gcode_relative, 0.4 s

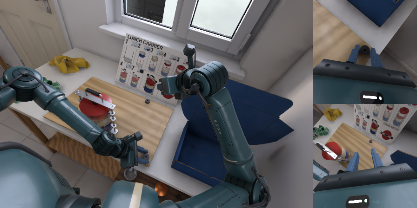R 465 -237 1057, 60 38 -71, 53 -85 -1, 36. L 321 -218 770, 20 -67 -71, -96 -28 -1, 33. Base. Camera 74 -215 1387, 67 -1 -74, 15 -98 14

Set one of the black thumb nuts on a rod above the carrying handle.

T2 G91 G1 X1.1 Y0.0 Z0.7 A-0.3 B0.4 C0.0 S17.5
